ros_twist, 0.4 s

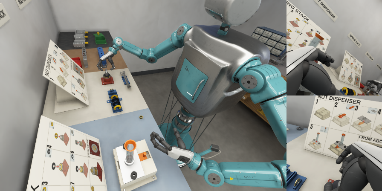R 543 -366 112, 4 55 -84, 100 -3 2, 33, tips 15 14 109, 16 80 109, 6 43 74. L 393 223 155, 3 -100 -6, -98 -2 -21, 96, tips 15 12 123, 21 -106 124, 4 -106 125. Base. Camera 631 441 641, -32 -65 -69, -93 36 10

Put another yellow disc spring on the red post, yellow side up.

right_twist: {linear: {x: -0.006, y: 0.102, z: -0.008}, angular: {x: -0.70, y: -0.06, z: -0.06}}
right_gripper: {position: 0.033}
right_thumb: {thumb_x: 0.000, thumb_y: 0.000, thumb_z: 0.000}
right_index: {index_x: 0.000, index_y: 0.000, index_z: 0.000}
right_middle: {middle_x: 0.000, middle_y: 0.000, middle_z: 0.000}
left_twist: {linear: {x: 0.000, y: 0.000, z: 0.000}, angular: {x: 0.00, y: 0.00, z: 0.00}}
left_gripper: {position: 0.096}
left_thumb: {thumb_x: 0.000, thumb_y: 0.000, thumb_z: 0.000}
left_index: {index_x: 0.000, index_y: 0.000, index_z: 0.000}
left_middle: {middle_x: 0.000, middle_y: 0.000, middle_z: 0.000}
cmd_vel: {linear: {x: 0.000, y: 0.000}, angular: {z: 0.000}}
